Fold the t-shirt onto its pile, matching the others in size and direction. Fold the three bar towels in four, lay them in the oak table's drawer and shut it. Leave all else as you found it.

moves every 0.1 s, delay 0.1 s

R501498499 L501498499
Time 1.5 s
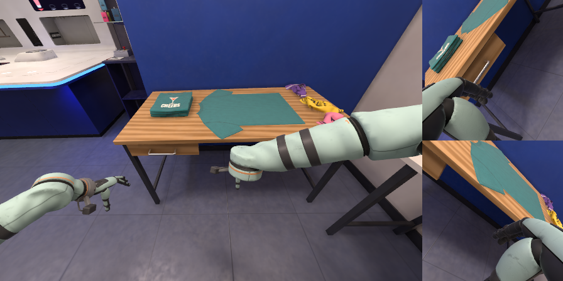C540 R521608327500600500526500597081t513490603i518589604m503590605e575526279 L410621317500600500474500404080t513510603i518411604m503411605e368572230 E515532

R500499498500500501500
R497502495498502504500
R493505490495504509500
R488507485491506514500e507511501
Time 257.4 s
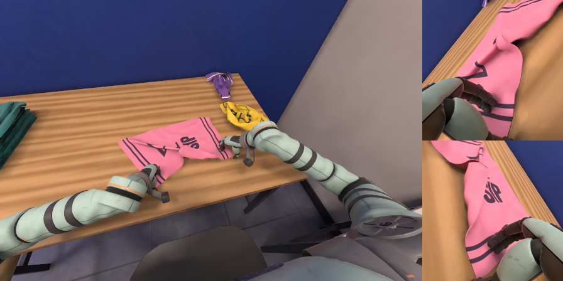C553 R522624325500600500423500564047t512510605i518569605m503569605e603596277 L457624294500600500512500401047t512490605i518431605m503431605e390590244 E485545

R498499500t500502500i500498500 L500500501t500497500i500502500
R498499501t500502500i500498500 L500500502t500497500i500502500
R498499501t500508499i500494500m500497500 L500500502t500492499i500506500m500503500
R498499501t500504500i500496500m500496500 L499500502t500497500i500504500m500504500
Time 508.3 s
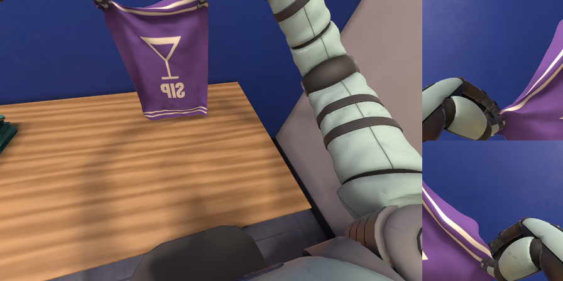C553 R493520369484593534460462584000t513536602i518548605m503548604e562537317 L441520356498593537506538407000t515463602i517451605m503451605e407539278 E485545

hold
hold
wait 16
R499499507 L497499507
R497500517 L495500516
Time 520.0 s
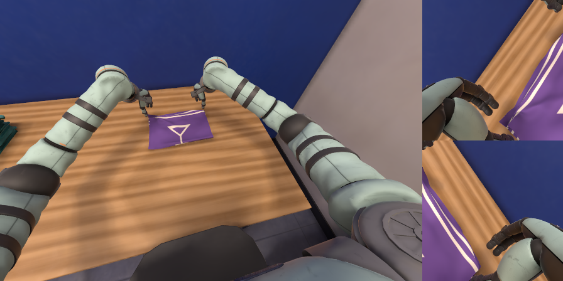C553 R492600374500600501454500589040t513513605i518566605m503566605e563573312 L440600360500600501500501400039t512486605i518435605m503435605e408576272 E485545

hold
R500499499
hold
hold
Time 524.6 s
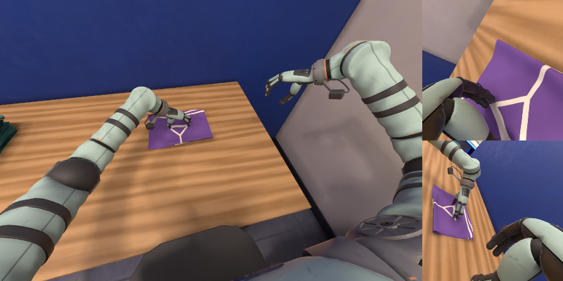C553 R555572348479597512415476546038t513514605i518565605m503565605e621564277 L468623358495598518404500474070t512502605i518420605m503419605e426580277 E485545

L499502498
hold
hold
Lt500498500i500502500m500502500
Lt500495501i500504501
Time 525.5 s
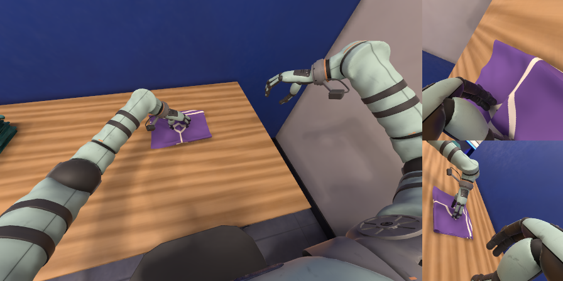C553 R555572348479597512415476546038t513514605i518565605m503565605e621564278 L468624358495598519404500474037t513481605i517433606m503428605e426580277 E485545

L499500499t501485495i500515497m500512499
Lt500498498i500506498m500506499
Lt499514502i500492501m500497501
Lt499525503i501483502m500490501
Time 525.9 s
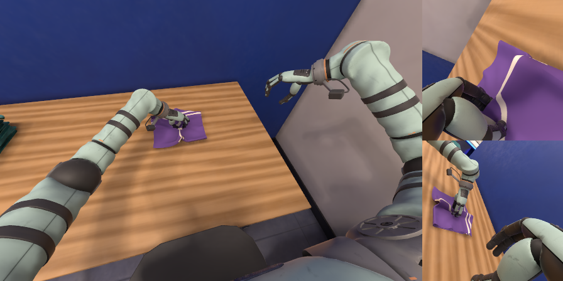C553 R555572348479597512415476546038t513514605i518565605m503565605e621564277 L468624358495598518404500474020t514472602i517443604m503436604e426580277 E485545

Lt499523503i501482502
Li501484500
Lt500507500i501488499
Lm500499500
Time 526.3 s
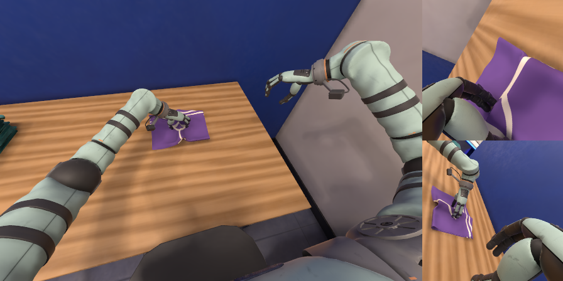C553 R555572348479597512415476546038t513514605i518565605m503565605e621564278 L468624359495598518404500474055t513494605i518425605m503427605e427580277 E485545

Lt500499499i500501500m500501500
Lt500491500i500508501m500503500
Lt501481498i499515500m500507499
Lt502473496i499521499m500510499
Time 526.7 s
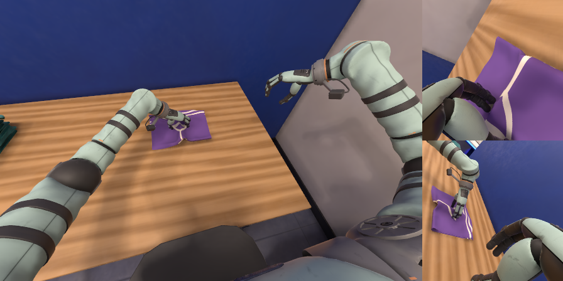C553 R555572348479597512415476546038t513514605i518565605m503565605e621564278 L468624358495598518404500474046t513488605i518427605m503430605e426580277 E485545

Lt502477495i500519498m500510499
Lt501488497m500509499
Lt498519503i501490501m500495501
Lt498523504i501484502
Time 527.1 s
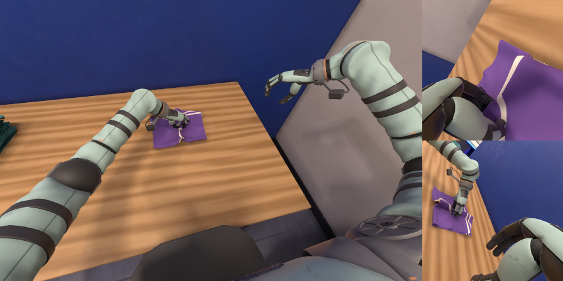C553 R555572348479597512415476546038t513514605i518565605m503565605e621564277 L468624358495598518404500474016t514470602i517444604m503439604e426580277 E485545

Li501482501
Li501486500
Li500491500
L500498499
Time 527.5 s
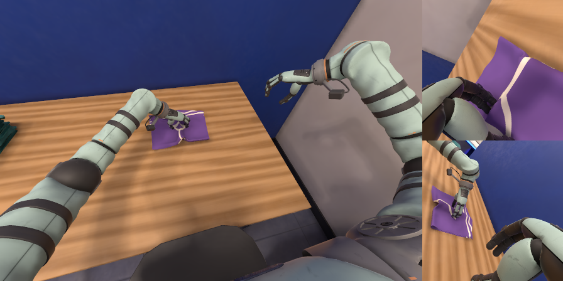C553 R555572348479597512415476546038t513514605i518565605m503565605e621564278 L468624359495598518404500474048t512490605i518426605m503432605e427580277 E485545

Li500498500
Li500501500
Li500503500
Li500504500
L499499498t500497500i500501500m500501500
L498500498t501500500i500501500m500499500
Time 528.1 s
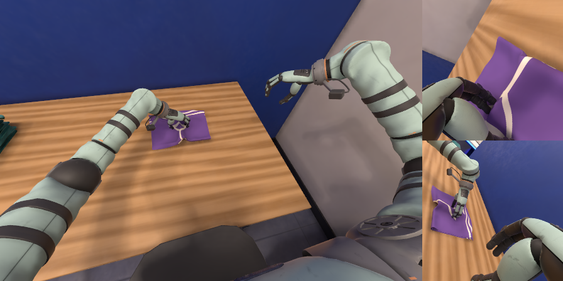C553 R555572348479597512415476546038t513514605i518565605m503565605e621564277 L468624358495598518404500474049t512490605i518427605m503432605e426580277 E485545

L498501498t500498500i500505500m500502500
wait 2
Li500506500
Lt501492499m500503499
Lt501482497i500512499m500506499
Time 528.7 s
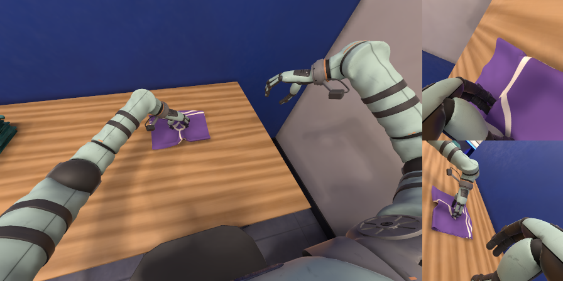C553 R555572348479597512415476546038t513514605i518565605m503565605e621564278 L468624358495598519404500474045t512489605i517429605m503433605e426580277 E485545

Lt502475494i500517498m500509498
Lt501483496i500514499
Lt501493498i500507499
Lt500505502i500499501m500499501
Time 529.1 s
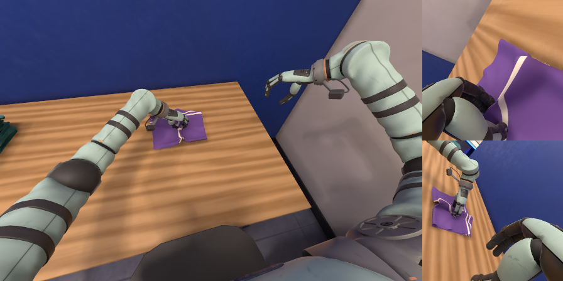C553 R555572348479597512415476546038t513514605i518565605m503565605e621564278 L468624358495598518404500474012t514467600i517443604m503442603e426580277 E485545

Lt499515504i500494501m500495502
Lt499517504i501492502m500493502
Lt499514502i501492501
Li501492501
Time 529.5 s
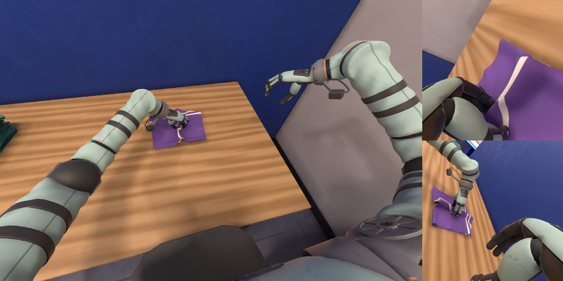C553 R555572348479597512415476546038t513514605i518565605m503565605e621564278 L468624358495598519404500474029t513480604i517441605m503437605e426580277 E485545

Lt500505500i501493501
L500500499t500504500i501493501
Lt500498500i500498501m500501500
Lt501489499i500505499m500503499
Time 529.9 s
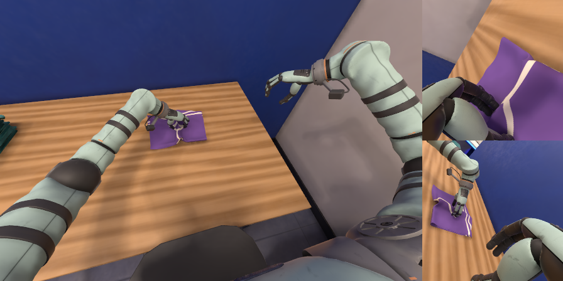C553 R555572348479597512415476546038t513514605i518565605m503565605e621564278 L468624359495598519404500474038t513487604i518436605m503436605e426580277 E485545

Lt501480496i500511498m500506498
Lt502474493i500516496m500508498
Li500514497m500507499
Lt501489497m500506499
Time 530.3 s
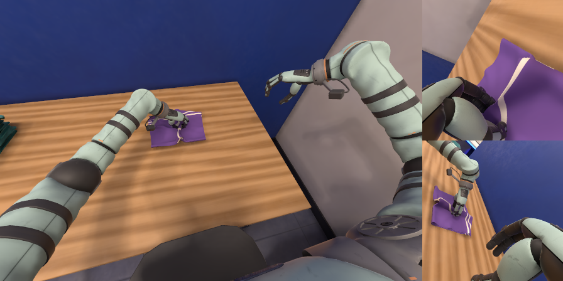C553 R555572348479597512415476546038t513514605i518565605m503565605e621564277 L468624358495598518404500474005t514464600i518449602m503443603e426580277 E485545

Lt500498500i500503500m500503500
Lt500500501m500502500
Lt500501501i499502500
Lt500500501i499503500m500502500
hold
Lt501491497i500508497m500505499
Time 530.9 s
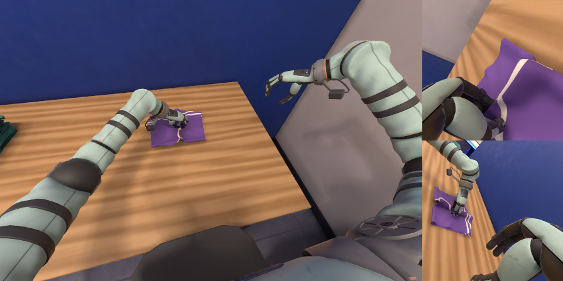C553 R555572348479597512415476546038t513514605i518565605m503565605e621564278 L468624358495598518404500474003t514464601i517450604m503447604e426580277 E485545

Lt502486494i500512496m501506499
Lt502485493i500513495m501506498
Lm500505498
Lt502484493i499514495m500505499
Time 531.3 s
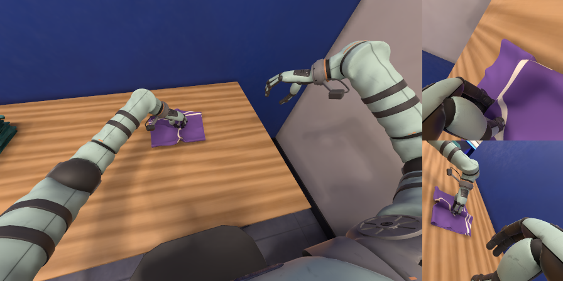C553 R555572348479597512415476546038t513514605i518565605m503565605e621564278 L468624359495598518404500474000t514463601i518450604m504451603e426580277 E485545

hold
Lm500505499
Lt502483492i499515494m500505498
Li499516494m500506498
hold
Lt502482492
Lt502481491i500516493
L499500499i500517493
L499495498m501506498
